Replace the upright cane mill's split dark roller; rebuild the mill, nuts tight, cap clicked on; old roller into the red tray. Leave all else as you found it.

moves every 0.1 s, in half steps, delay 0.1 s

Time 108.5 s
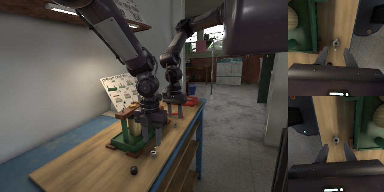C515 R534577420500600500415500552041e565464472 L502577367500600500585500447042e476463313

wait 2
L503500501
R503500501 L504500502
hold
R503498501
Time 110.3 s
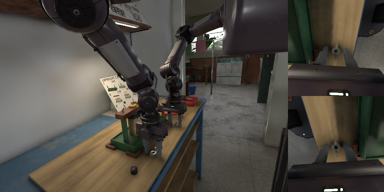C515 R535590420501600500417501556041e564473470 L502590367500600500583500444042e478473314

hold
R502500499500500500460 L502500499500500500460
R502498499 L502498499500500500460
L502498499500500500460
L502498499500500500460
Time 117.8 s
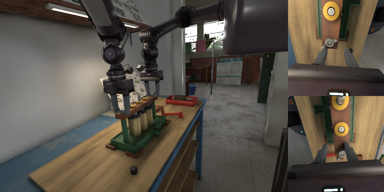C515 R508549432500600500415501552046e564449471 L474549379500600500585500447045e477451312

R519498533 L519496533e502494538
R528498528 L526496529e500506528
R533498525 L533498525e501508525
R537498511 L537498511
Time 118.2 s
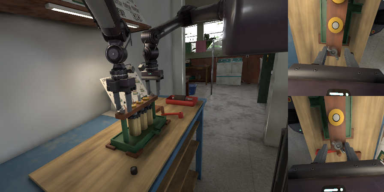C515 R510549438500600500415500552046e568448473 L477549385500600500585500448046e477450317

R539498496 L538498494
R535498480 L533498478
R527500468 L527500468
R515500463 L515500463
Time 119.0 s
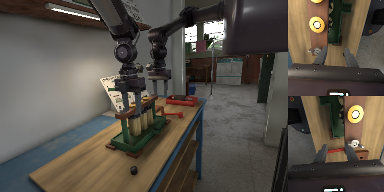C515 R518549431500600500415500553046e568449473 L484549377500600500585500447046e477451309

R467498480 L468498482
R466498497 L464498498e500494504
R466498513 L464500514e498494517
R474498527 L474500527
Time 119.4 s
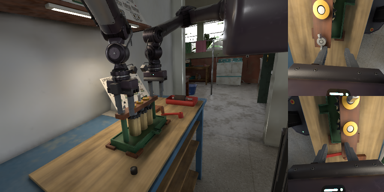C515 R512549428501600500415500552046e563449470 L478549374500600500585500447045e477450307

R486500536 L488498535
R501500537 L502498536
R515498533 L515498533
R523498531 L524498530
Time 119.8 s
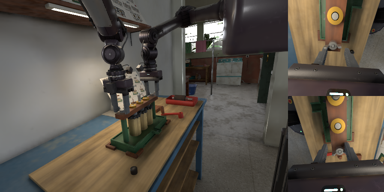C515 R508549434500600500415501552046e564449471 L474549381500600500585500447046e476450313

R529498529 L530496527
R534498519 L534498519
R539500503e517496509 L537498504
R537500488e513492506 L537498488
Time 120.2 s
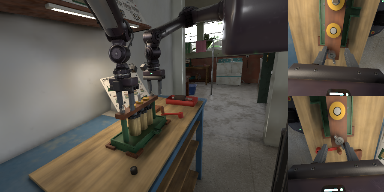C515 R513549440500600500415500552046e570449475 L480549387500600500585500447046e477451319

R534498475e506500503 L531498475
R522498466 L522498466
R507498461 L507498464
R494498462 L492500463e501494474
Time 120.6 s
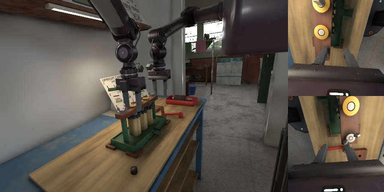C515 R519549435500600500415500553046e571448476 L486549382500600500585500447046e476451313

R485498467 L484500465
R477498469 L480500470
R470498473 L471500475
R466498485 L467500487
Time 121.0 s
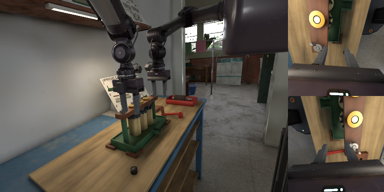C515 R517549430500600500415500553046e567449473 L483549376500600500585500447046e477450309

R465498504 L465500504
R470498520 L472498519
R479500531 L479498531
R491500536 L491498536
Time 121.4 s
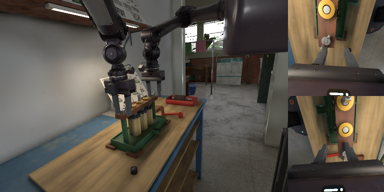C515 R509549430501600500415501552046e563450470 L476549377501600500585500447045e477450310

R505498536 L506498534
R510500529e511494507 L512500528
R501506518 L502504520
R496508509 L496506509
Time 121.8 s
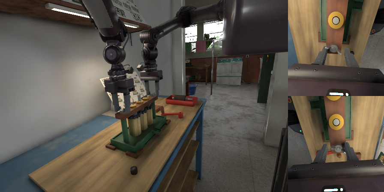C515 R508550437500600500415500552046e565449472 L475550383500600500585500447046e476451316

L497504502
hold
hold
R502496499500500500460 L503498498500500500460
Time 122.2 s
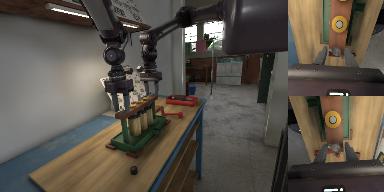C515 R508551438500600500415500552046e565449472 L474551384500600500585500447046e476451317

R503498501500500500460 L503498498500500500460
R503500501500500500460 L502498499500500500460
L502500499500500500460
R502498496500500500469 L502498499500500500471
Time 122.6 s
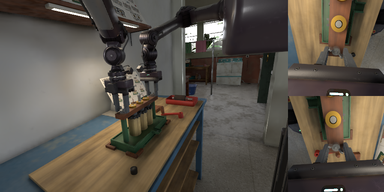C515 R507551438500600500415500552031e565449472 L474550384500600500585500447029e476451316

R501498497
hold
hold
R501498497500522500500 L502498499500520500500
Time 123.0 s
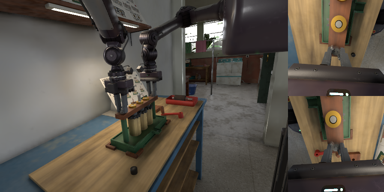C515 R508551438501600500415500552020e565449472 L474551384500600500585500447020e476451316

R501498497500558500500 L502498499500558500500e502486511
R501498497499586503500 L502498499500586500500
R501498497499600503500 L502498499500598500500
R502498499500604500500e500516500 L502498499500602500500e505474516
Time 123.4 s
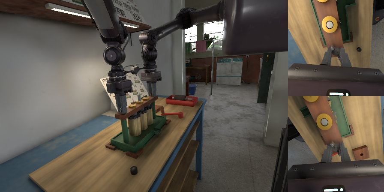C515 R508551437500600500441500581020e566452473 L474551384500600500559500419020e477449317

R502498499500604500500e496498498 L502498499500604500500
R502498499500598500500 L502498499501598502500
R502498499500590500500e496508498 L502498499501588502500
R502498499500566500500 L502498499500566500500
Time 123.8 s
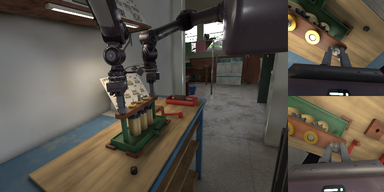C515 R508551437500600500521500598021e566454473 L474551384500600500479500402021e478442320

R502498499500534500500 L502498499500534500500
hold
hold
R502498499500510500529 L502498499500510500525
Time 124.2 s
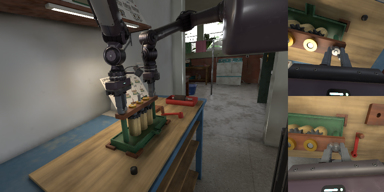C515 R508551437500600500538500592021e566455473 L474551384500600500462500408021e478442321

hold
R502498499500508500500
hold
hold
hold
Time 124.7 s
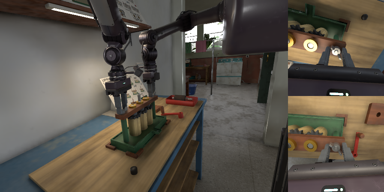C515 R508551437500600500540500592040e566455473 L474550384500600500460500408038e478441321

hold
hold
R502496499 L502496496
R502486499 L502486496
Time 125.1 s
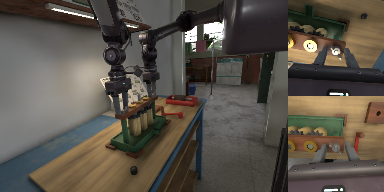C515 R508550438500600500542500591050e566455473 L474550384500600500458500409046e478441321

R504472500e498478497 L503472498
R516460500e507460500 L504462495
R532456502499502498500 L504460491500498500500
R560474504498504497500e535474516 L509472481500490500500
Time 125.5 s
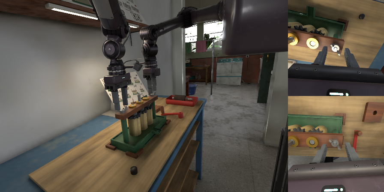C515 R511543438501600500542500591050e569448474 L475543383500600500459500409046e479438318

R587496509497504495500e551478524 L511488471500482500500
R604508511496504493500e563492528 L517500450500474500500
R607516512495506491500 L523504436500468500500
R600534513495508491500 L523508429500464500500
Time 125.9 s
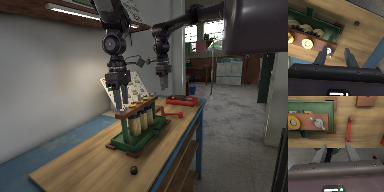C515 R529543440504600497545500589050e580445479 L477542375500600500473500404046e479437311

R587554514497506490500 L523512429500464500500
R561576517496506489500 L520518435500464500500
R534592519495506491500 L518526443499462498500e505534449
R516594519496506493500 L516536451499462498500e504538459
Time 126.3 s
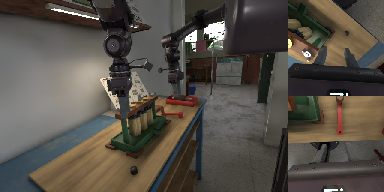C515 R545560444512599493550500587050e591455484 L482546359500600501505500400046e480443293

R506586515497504495500e486560496 L512544458500464500500e504544463
R503562510498504497500e493554495 L510550466500464500500e503546473
R505536504 L509558472500462500500e501544486
R501514502500500500500 L507566480498462501500
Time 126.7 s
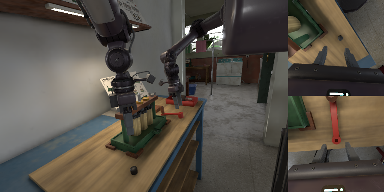C515 R546574447515598490553500585050e589464483 L484556352501600500530500405046e481450287

L505570485500464500500
L501568490500466500500
L501562490500470500500
L503544494501478502500
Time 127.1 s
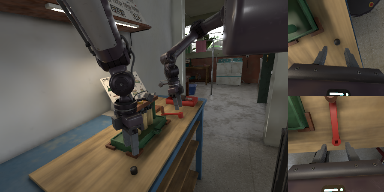C515 R546575447515598490552500585050e589465483 L484572349501600500555499416046e481459288

L502526496501486502500
L501512497
hold
hold
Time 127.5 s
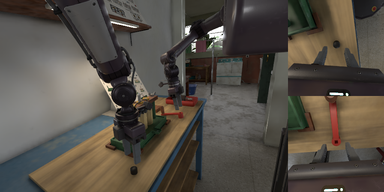C515 R546575447515598490552500585050e589465483 L484577348500600500562500422046e480463289

hold
R505512497 L503508498
R507524496 L502520496
R508532498 L502530496
R508534498 L501536497
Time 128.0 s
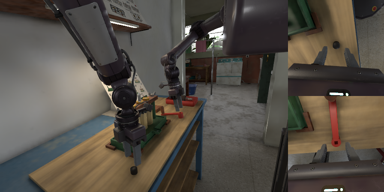C515 R547579446515598490552500585050e588467482 L485580348500600500562500421046e480465290

R509534495 L501536497
R507532496 L503532498
R507528496 L503526498
R505522497 L502520499e502520503
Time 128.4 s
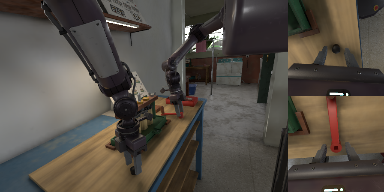C515 R548586446516598490552500585050e587471482 L485587348500600500562500421046e480468292

R505512497 L502510499
L502502499
hold
R501498502500500500460 L502498499500500500460
